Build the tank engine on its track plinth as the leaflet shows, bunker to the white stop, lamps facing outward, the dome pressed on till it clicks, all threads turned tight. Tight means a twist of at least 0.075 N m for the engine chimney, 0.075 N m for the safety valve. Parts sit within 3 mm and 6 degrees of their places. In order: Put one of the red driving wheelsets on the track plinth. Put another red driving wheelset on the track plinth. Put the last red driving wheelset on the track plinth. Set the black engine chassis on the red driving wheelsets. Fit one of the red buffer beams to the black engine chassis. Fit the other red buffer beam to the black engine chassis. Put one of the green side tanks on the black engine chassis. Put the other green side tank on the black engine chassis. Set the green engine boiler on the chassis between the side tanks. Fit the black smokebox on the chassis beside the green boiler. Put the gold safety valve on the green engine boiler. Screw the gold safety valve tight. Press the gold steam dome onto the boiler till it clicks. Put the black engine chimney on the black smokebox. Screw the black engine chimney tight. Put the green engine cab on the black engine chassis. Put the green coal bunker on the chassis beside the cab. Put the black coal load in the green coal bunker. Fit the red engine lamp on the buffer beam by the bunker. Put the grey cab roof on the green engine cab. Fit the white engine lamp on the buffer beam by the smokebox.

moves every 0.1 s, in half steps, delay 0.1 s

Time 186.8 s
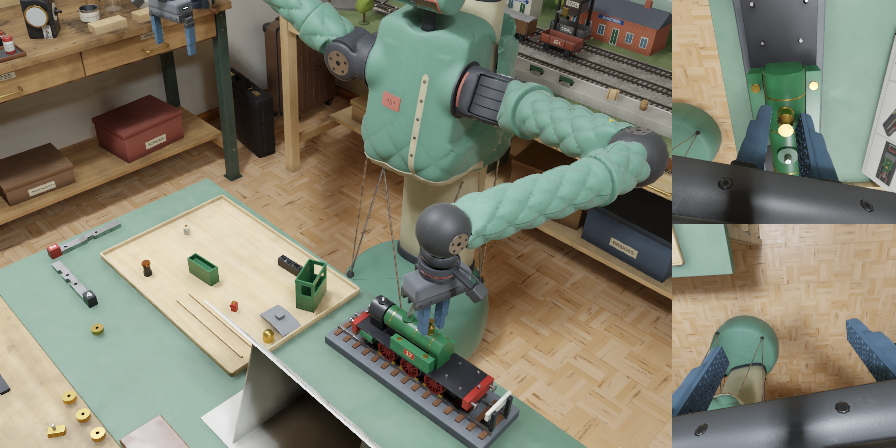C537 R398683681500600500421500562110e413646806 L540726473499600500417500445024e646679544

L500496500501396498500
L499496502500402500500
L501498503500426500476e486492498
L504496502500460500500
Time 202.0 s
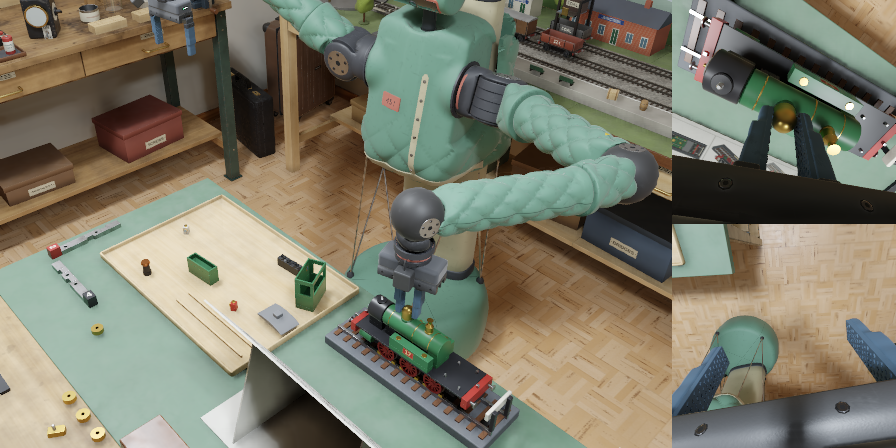C537 R398683681500600500421500562110e413646806 L531725482500600500586500449022e642687541

L504498500
L504498502500500500513
hold
hold
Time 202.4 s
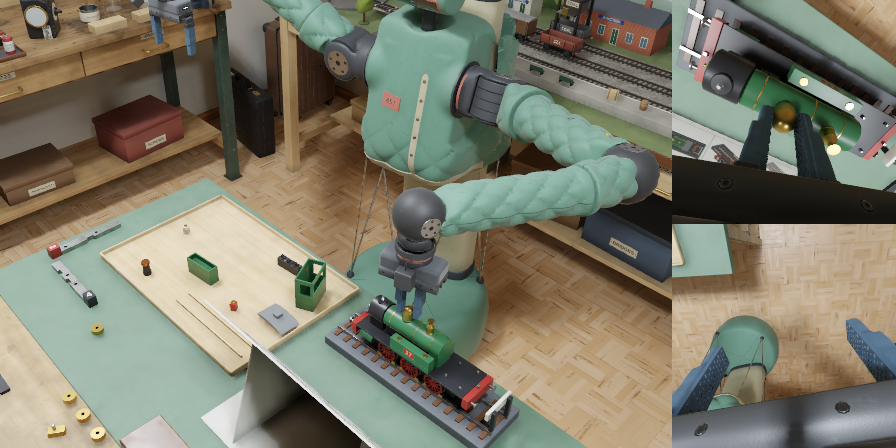C537 R398683681500600500421500562110e413646806 L531725482500600500586500449025e643687541

hold
L502494501
L502482501500498500500
L503468499500490500500
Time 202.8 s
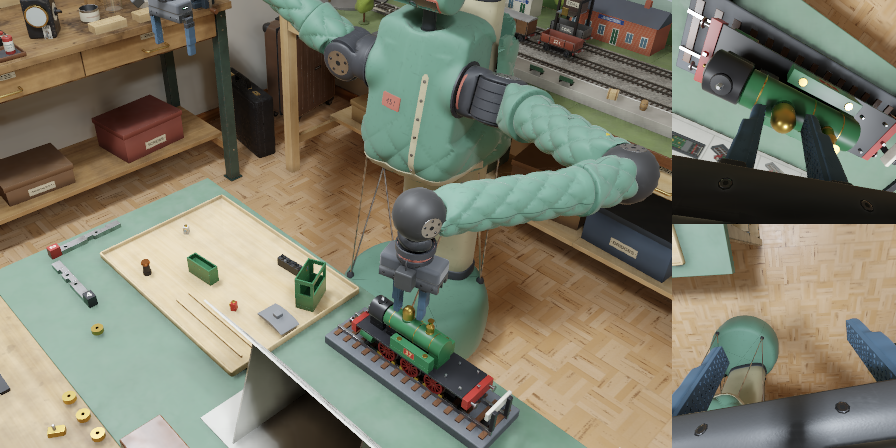C537 R398683681500600500421500562110e413646806 L532725482500600500586500449035e643687541

L509462495500470500500
L514468489500450500492e488482501
L517478486500440500500
L517486486500438500500
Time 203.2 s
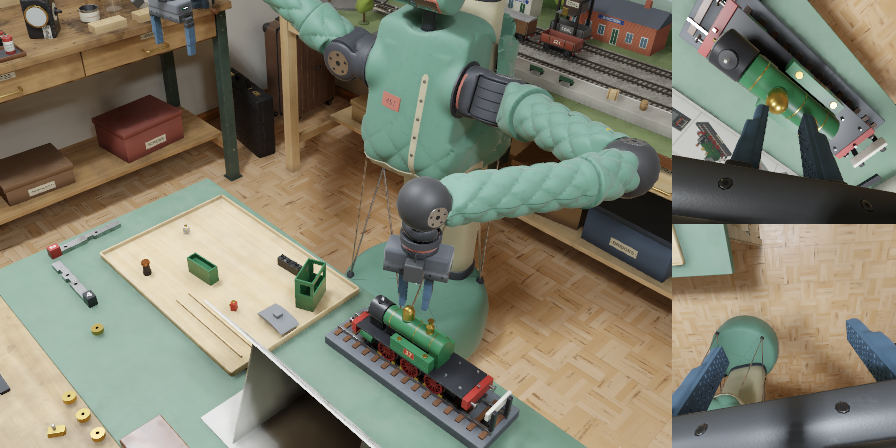C537 R398683681500600500421500562110e413646806 L534718480500600500597500474027e642684542

L518490484500436500500
L518494484500436500500
L517498486500436500500
L517500486500436500500e492496498
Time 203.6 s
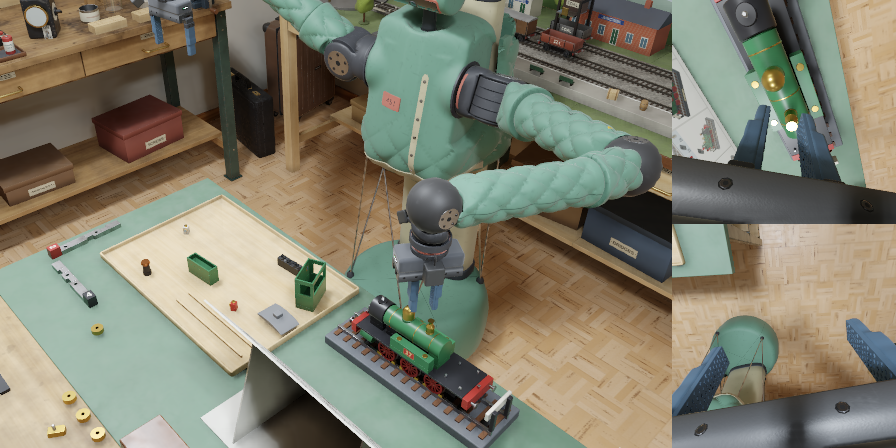C537 R398683681500600500421500562110e413646806 L537717476500600500599500516027e643683542

L517504488500440500500e492496498
L516510490500446500500e493502497
L510522492500464500500
L506532496500484500500
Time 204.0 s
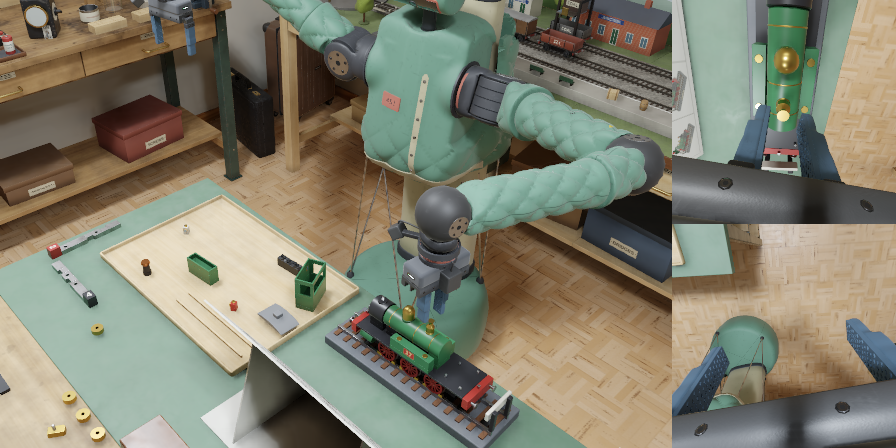C537 R398683681500600500421500562110e413646806 L540719473500600500580500560027e644682543

L502538501500494500500
L501530503500498500473
L501514503
hold
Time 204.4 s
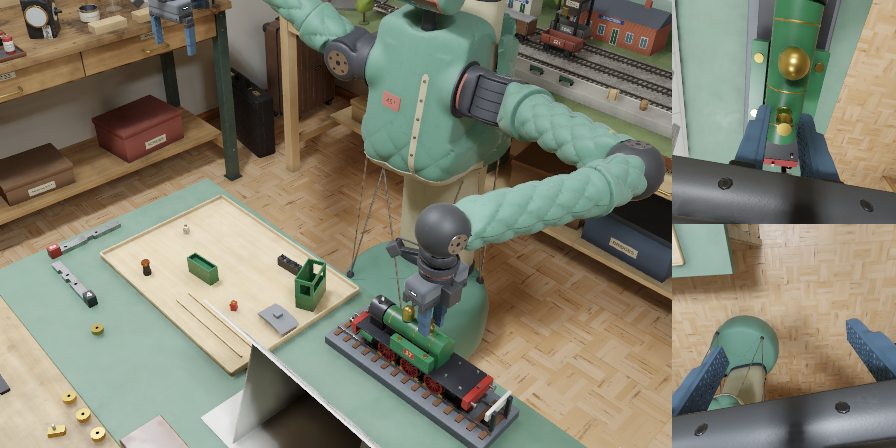C537 R398683681500600500421500562110e413646806 L540726473500600501577500564016e645685542

hold
L501498503500502500500
L501498503500512500500
L501498503500522500500
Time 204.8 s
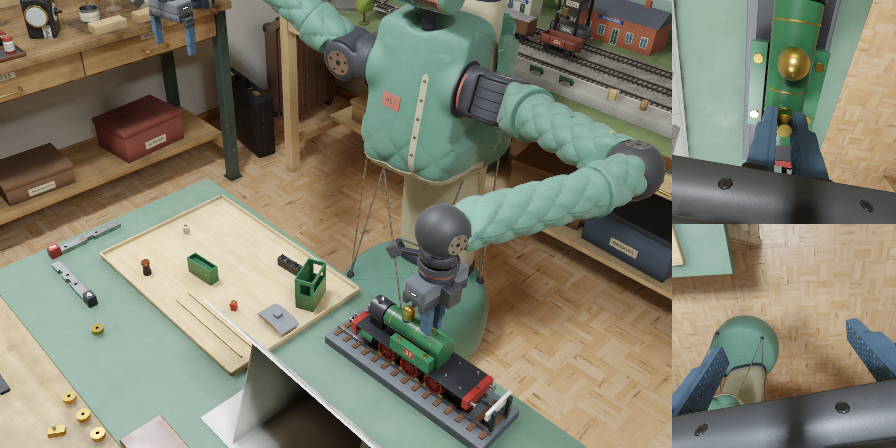C537 R398683681500600500421500562110e413646806 L540726473500600501578500562014e645686542

L502498501500528500500
L502498501500530500500
L501498503500528500500
L501498503500528500500
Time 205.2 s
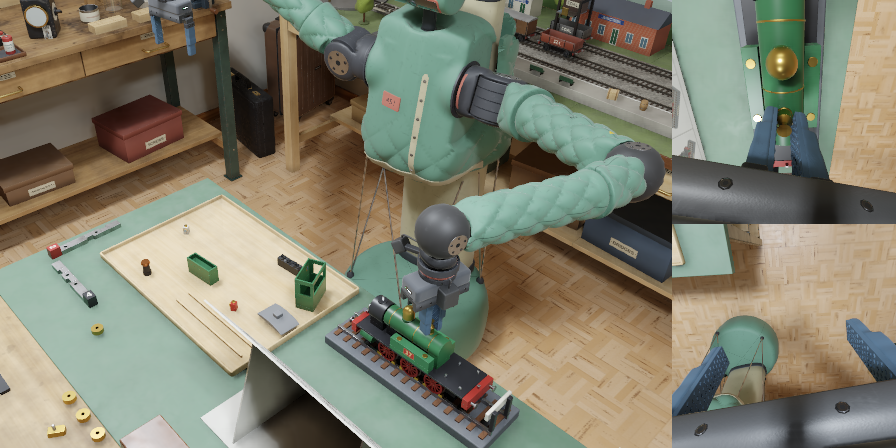C537 R398683681500600500421500562110e413646806 L540726473500600500589500546014e645686542

L501498503500530500500e486500496
L502498501500528500500
L502498501500516500500
hold
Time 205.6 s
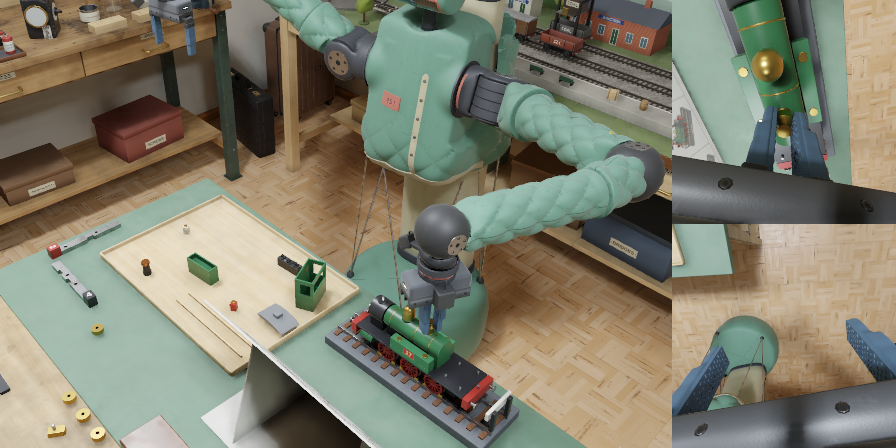C537 R398683681500600500421500562110e413646806 L540726473500600500596500527014e645686542

hold
L501498503500498500500
L501498503499496502513
hold
hold
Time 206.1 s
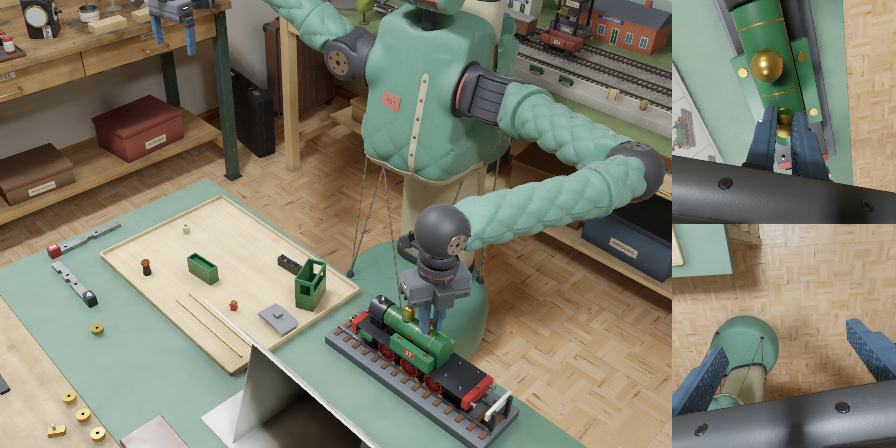C537 R398683681500600500421500562110e413646806 L540726473500600500596500528014e646686542

hold
L502494501
L501478503
L496458505500496500500
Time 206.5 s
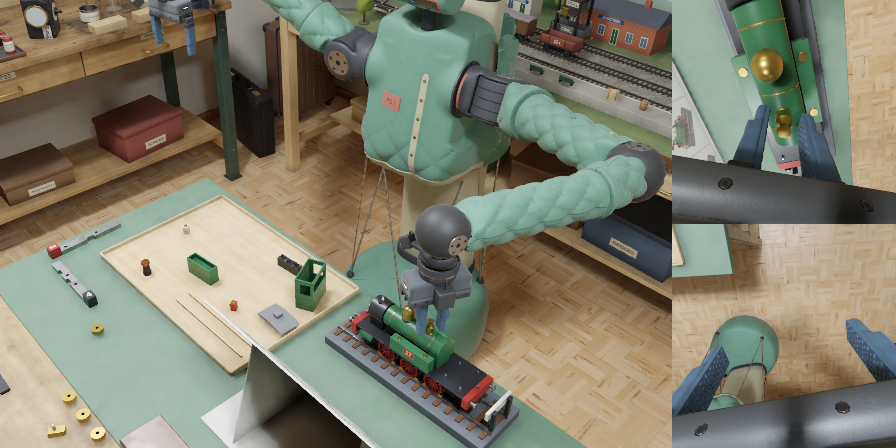C537 R398683681500600500421500562110e413646806 L540726473500600500596500529027e646686542

L475444515500484500500
L452440529500470500500e450468495
L429450540501458498500e437466493
L414462549501448498500e429472492
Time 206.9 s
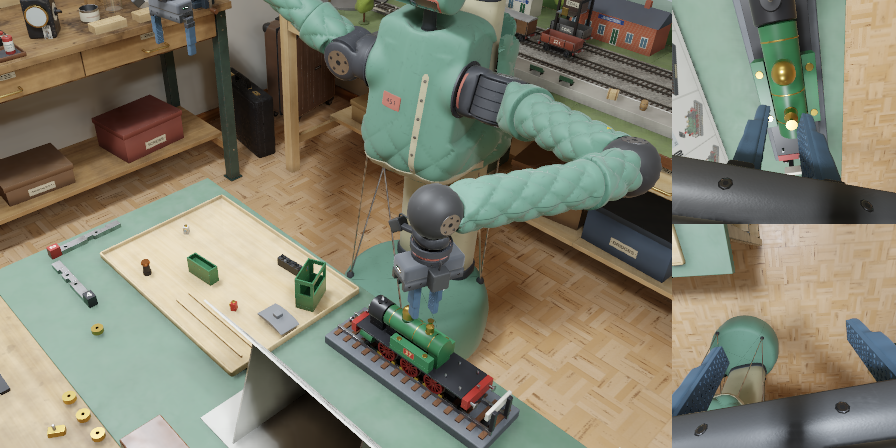C537 R398683681500600500421500562110e413646806 L535717475499600500592501539027e641682542

L408476552500444500500e427478491
L408486552500444500512e426482493
L408494552500442500500e422484493
L410498549499444502500e423486496
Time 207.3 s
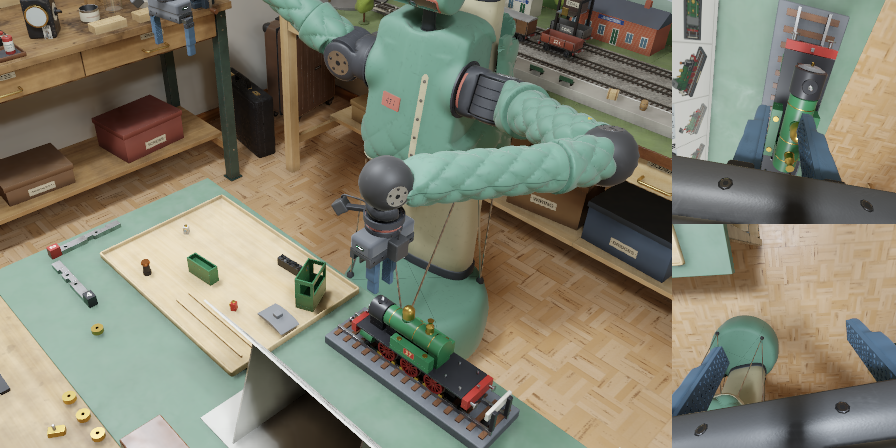C537 R398683681500600500421500562110e413646806 L515711486500600501569499573027e628676541

L407502550499442502500e420488497
L409504551500442500500e417488499
L409508551500442500500
L409508551500444500500
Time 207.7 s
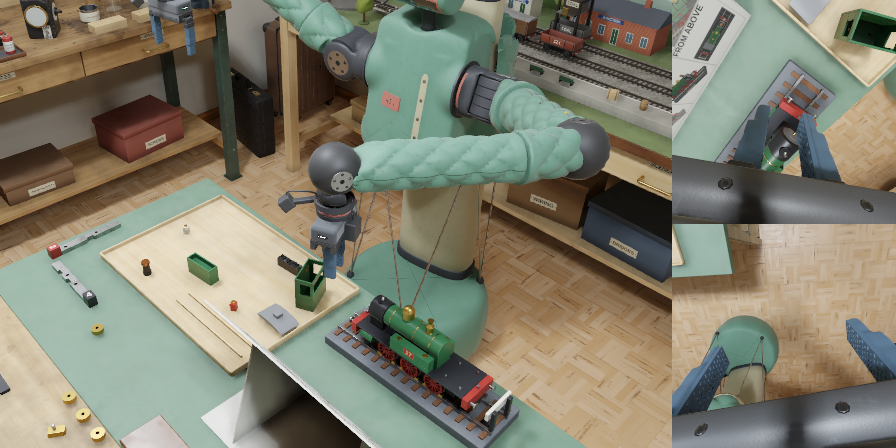C537 R398683681500600500421500562110e413646806 L495712497500600500532500595030e613672541

L409510551499444502500
L411512550499444502500
L411514550501444503500e409492511
L411514550502444501500
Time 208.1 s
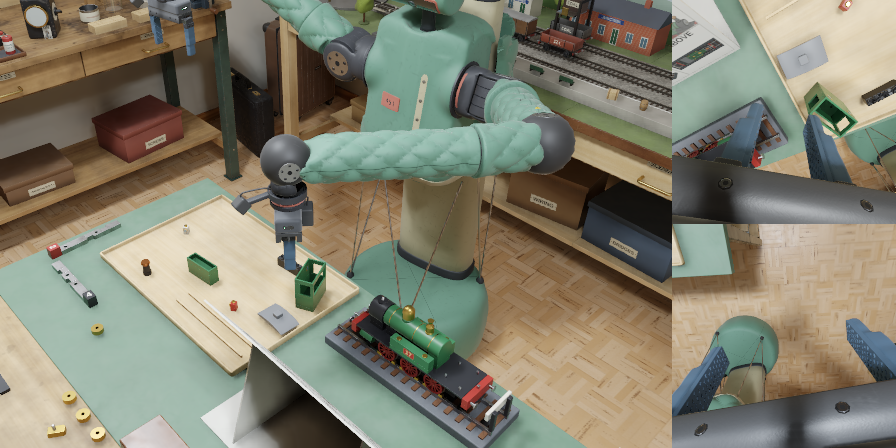C537 R397683681500600500421500562110e413646806 L475715508500600500490500599039e597670542

L411514551500442500500
L411518550500442500500
L411518550499444502500
L409522551499444502500
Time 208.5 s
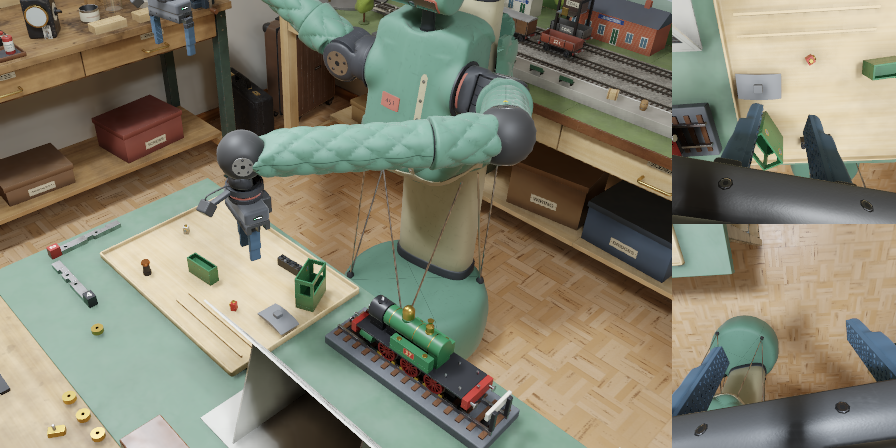C537 R397683681500600500421500562110e413646806 L455719519500600501449500586039e579667546

L411524550500444500500
L411524550500444500500e396508536
L412524548499444502500
L411524550499444502500
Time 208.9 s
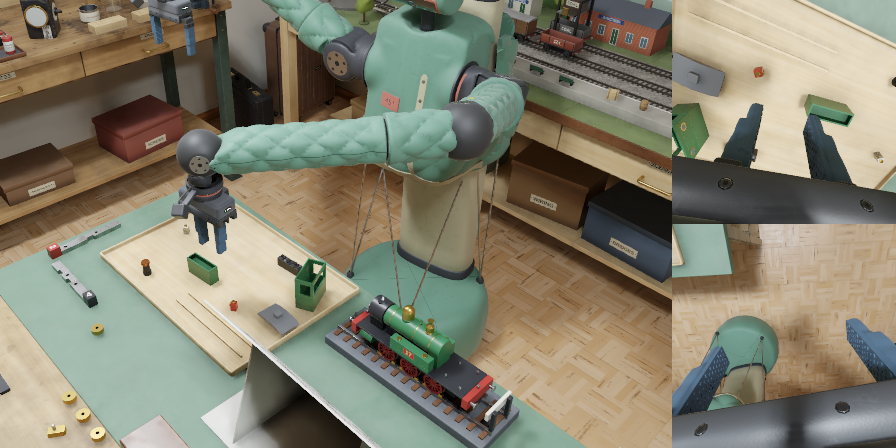C537 R397683681500600500421500562110e413645806 L435725530500600501418500558039e560668552

L414530549500444500500
L414532549500446500500
L414536549499446502500
L417538546499448502500
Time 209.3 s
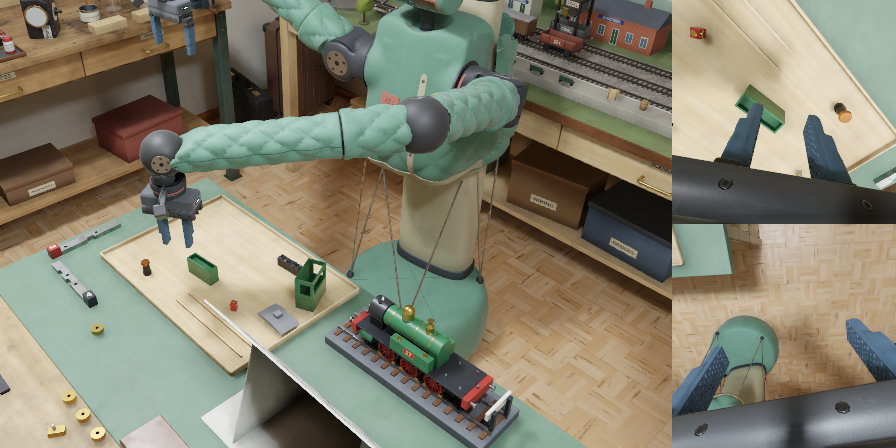C537 R397683681500600500421500562110e413645806 L415731541500600501402500519039e540670561

L424542542500452500500
L437544537500460500500
L458538525497472501500
L479530512497484501500
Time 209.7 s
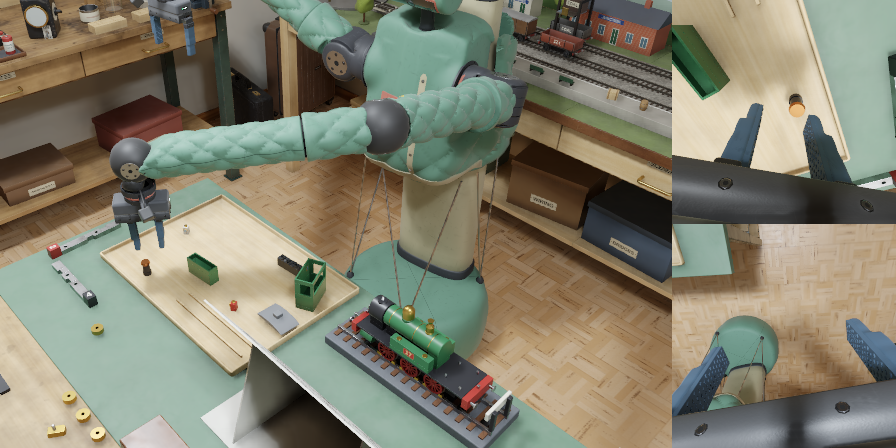C537 R397683681500600500421500562110e413645805 L397741550500600501401500483039e523677571

L495516506
L502502501
hold
hold
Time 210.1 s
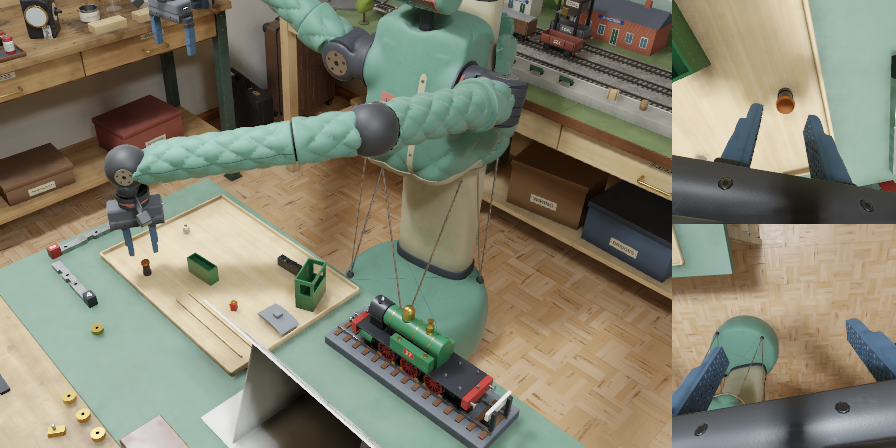C537 R398683681500600500421500562110e413645805 L394746551500600500403500476039e520680573

hold
hold
L504496500
hold
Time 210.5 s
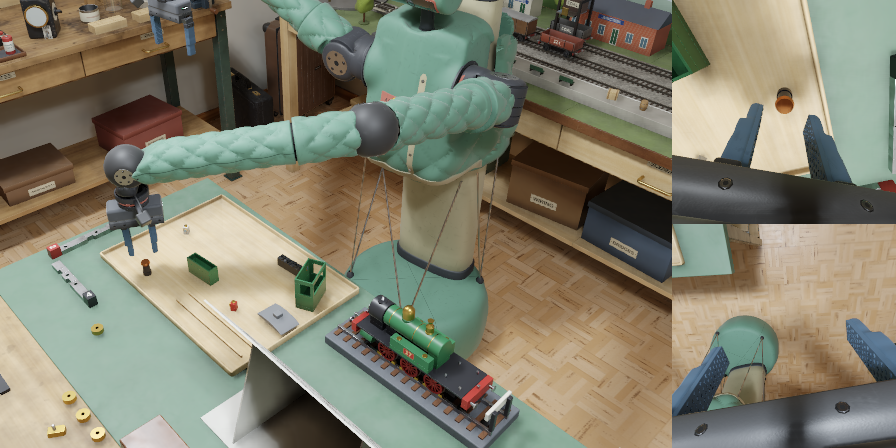C537 R397683681500600500421500562110e413645806 L394746551500600500403500476039e520680573

L504496500
hold
hold
L504514502
L501532503
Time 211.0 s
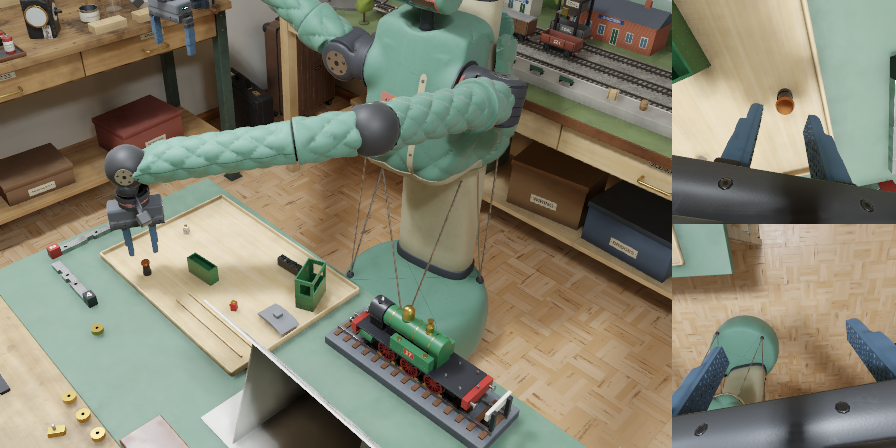C537 R397683681500600500421500562110e413645805 L394746551500600500403500476039e520680573

L501546503
L502550501
L504542500
L504528502502500501461
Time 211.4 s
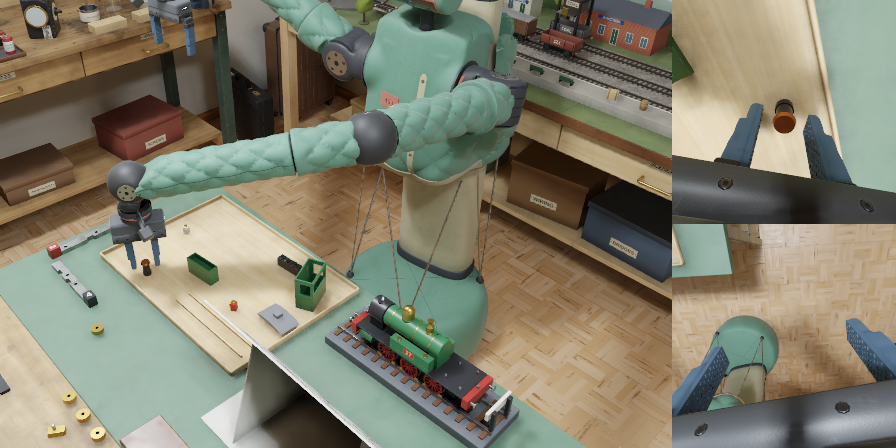C537 R397683681500600500421500562110e413645805 L394756551500600500403500476039e519685572

L504512502
hold
hold
hold
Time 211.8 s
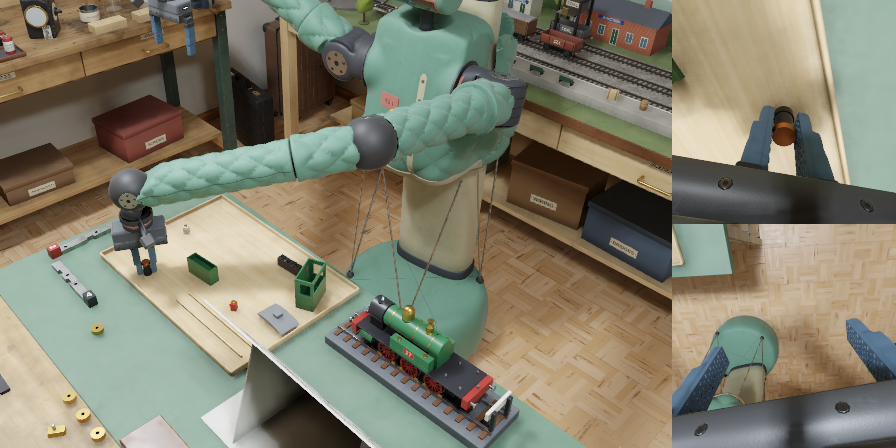C537 R398683681500600500421500562110e413645805 L394759552500600501403500476019e519687572

hold
L504478500
L511456496500498500500e489488515
L534438487500492500500e514470498
L561428477500486500500
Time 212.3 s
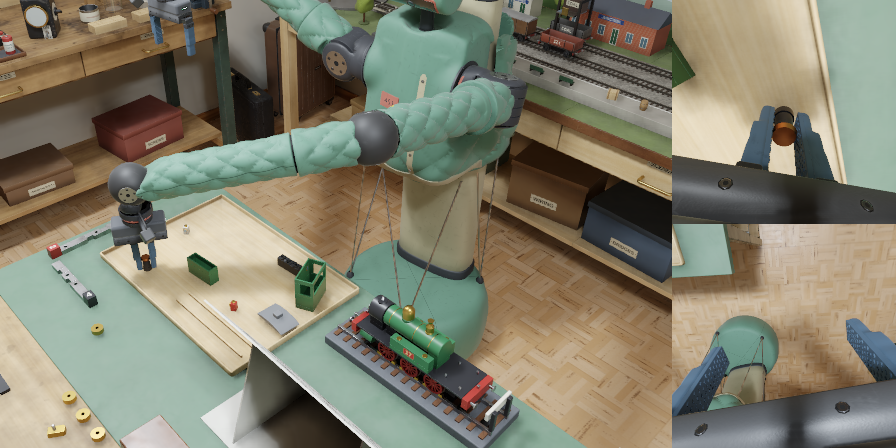C537 R397683681500600500421500562110e413645805 L395754551500600501403500475019e520684572

L585432464500480500500
L600436455500478500500
L606446452500476500500
L608454452501474498500
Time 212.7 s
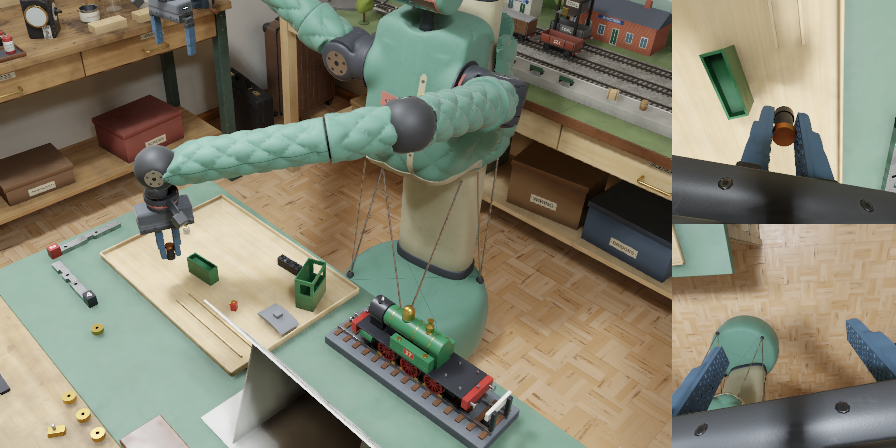C537 R398683681500600500421500562110e413645805 L411742544499600500407499463019e537672563

L608458452501474498500
L608458452502476501500
L609462453502474501500
L613464450501474498500e584478479
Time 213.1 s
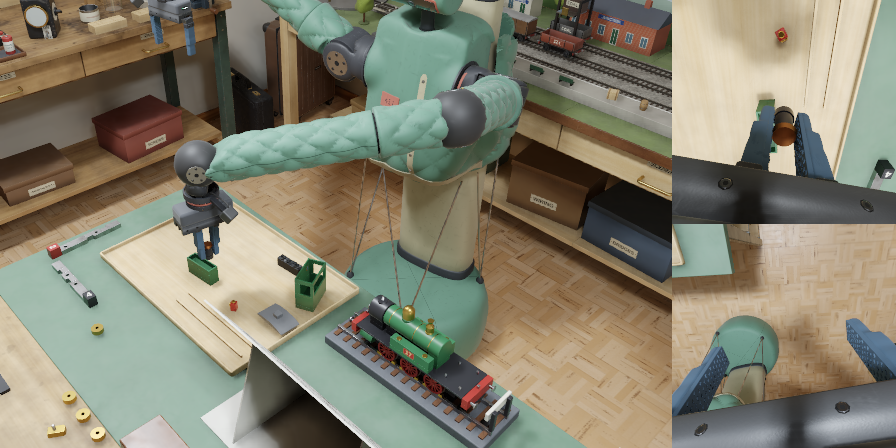C537 R397683681500600500421500562110e413645806 L436732532499600500417499444019e559663554

L615468451501474498500e583480483
L612468452501474498500e583488483
L610472451501474498500e581492486
L611472450500474500500e582492489
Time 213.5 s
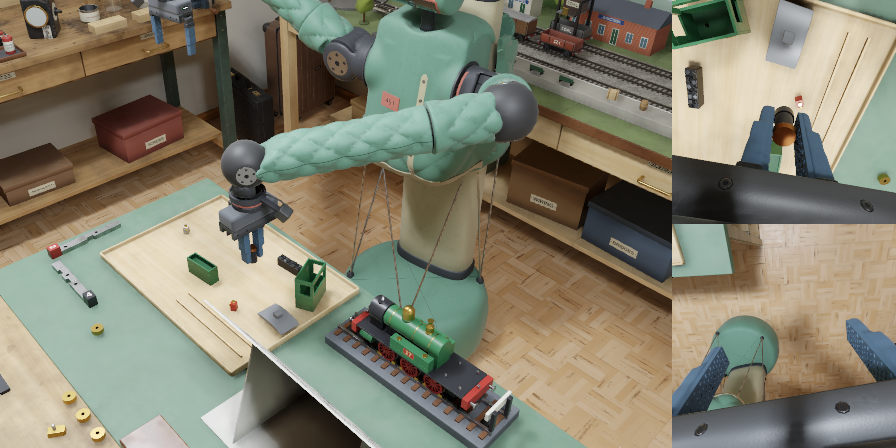C537 R398683681500600500421500562110e413646806 L460725521500600500430500429019e581657549

L613474450500474500500e581496491
L615474449500474500500
L615478449501474498500
L613480450501474498500
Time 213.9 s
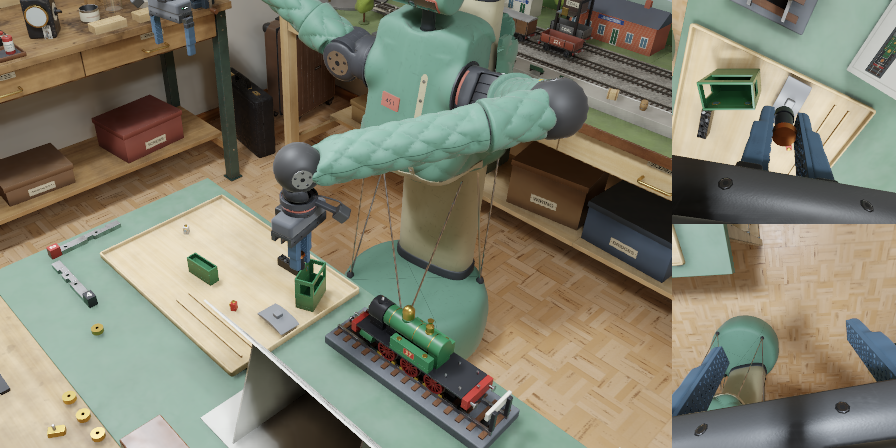C537 R398683681500600500421500562110e413646806 L484720510499600500445499416019e604655548

L611482450500474500500
L610486451500474500500e571504504
L607494454501476498500
L593496461500480500500
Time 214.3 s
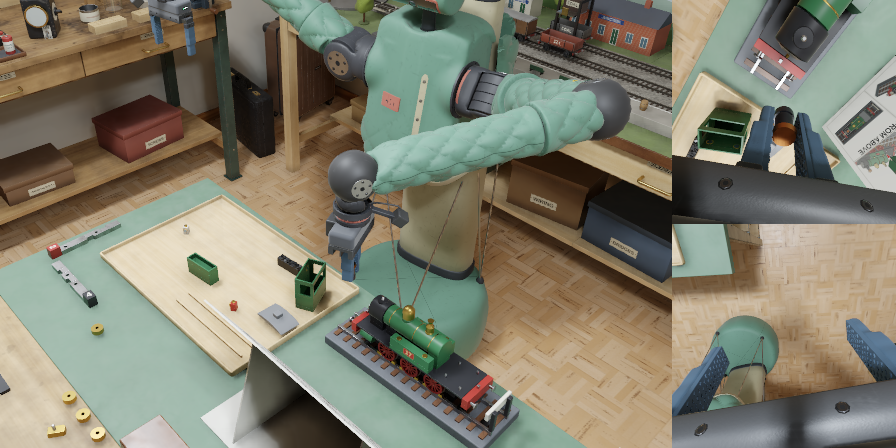C537 R398683681500600500421500562110e413646806 L508718499499600500463500407019e623655548

L569506470498484499500
L541510483500490500500
L519508493
hold
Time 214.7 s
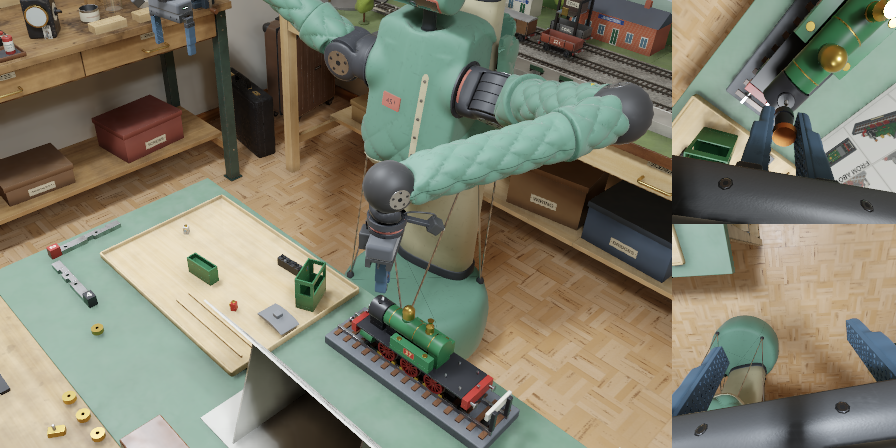C537 R398683681500600500421500562110e413646806 L521719493499600500472500404019e634658549

L502498501498500499500
hold
hold
hold
hold
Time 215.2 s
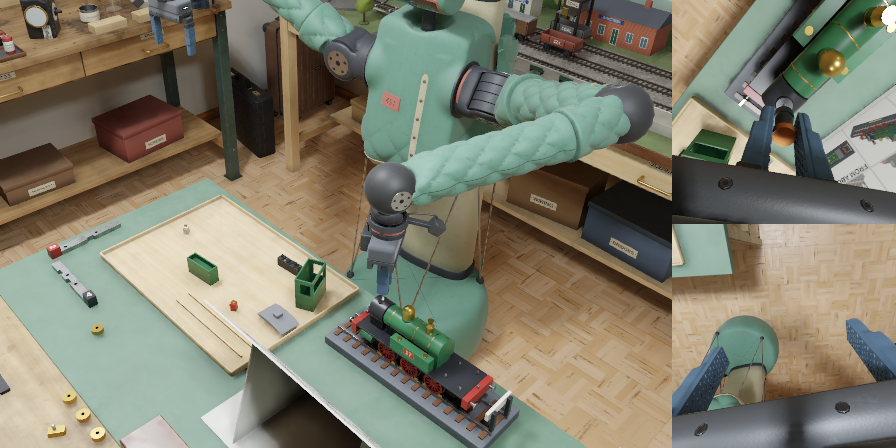C537 R398683681500600500421500562110e413646806 L521720493500600500472500404019e635658549

L501498503
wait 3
L502500501
L502504501
L503508499
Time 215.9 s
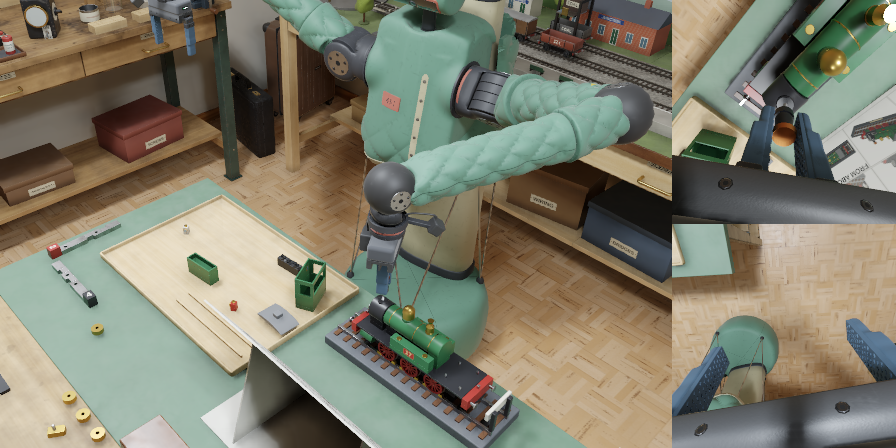C537 R398683681500600500421500562110e413646806 L521720493500600500472500404019e635658549

L503510499500498500500
L504508500
L504508502
L502508501
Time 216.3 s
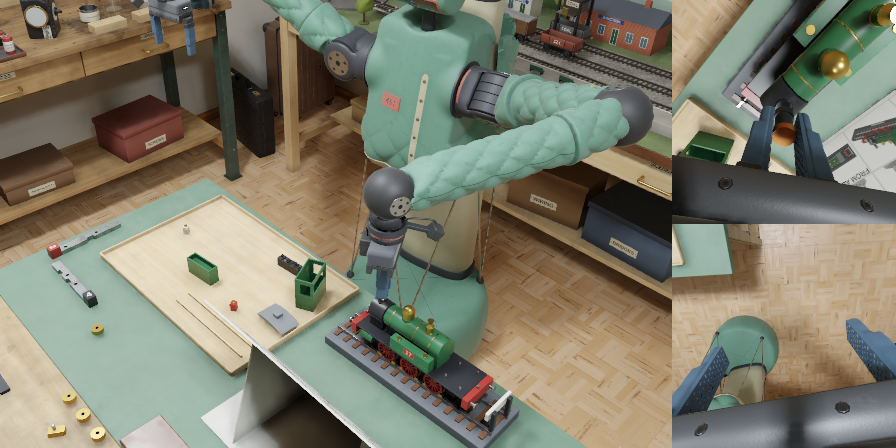C537 R398683681500600500421500562110e413646806 L520722493500600500473500404019e635659548

L502508501
L502508501
L502506501
hold
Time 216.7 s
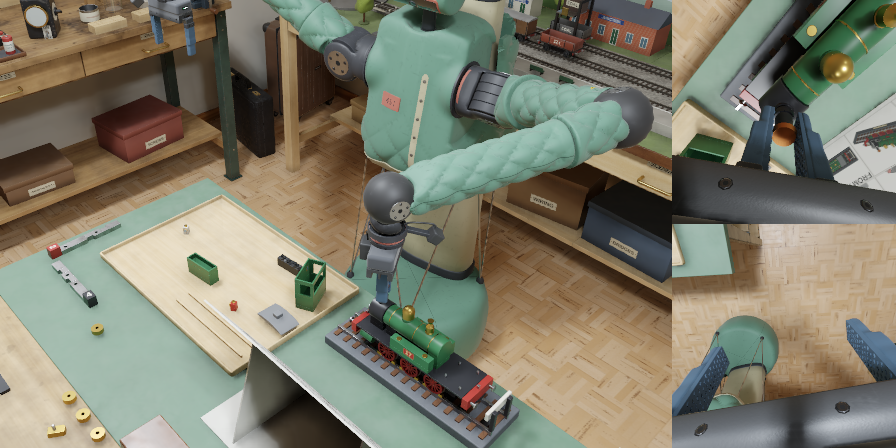C537 R398683681500600500421500562110e413646806 L521724493500600500473500404019e635660548

L502498501
hold
hold
hold
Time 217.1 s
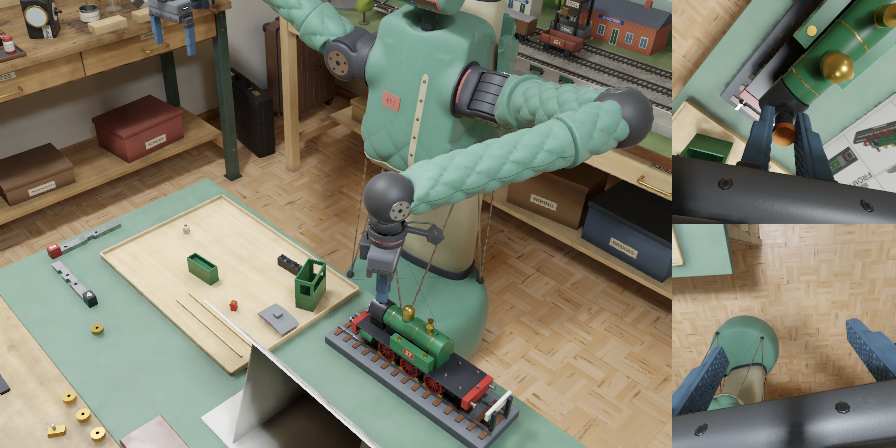C537 R398683681500600500421500562110e413646805 L521724493500600500473500404019e635660548

hold
hold
hold
L502500501502506501500
L502500501500538500500
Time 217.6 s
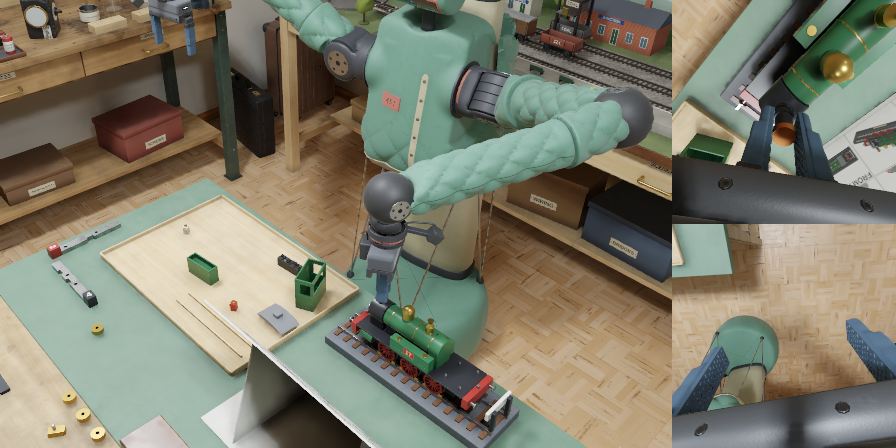C537 R398683681500600500421500562110e413646806 L521724493500600500473500404019e635660548

L504500500500574500500
L504500500500596500500
L502500501500606500500e490522489
L501500503500610500500
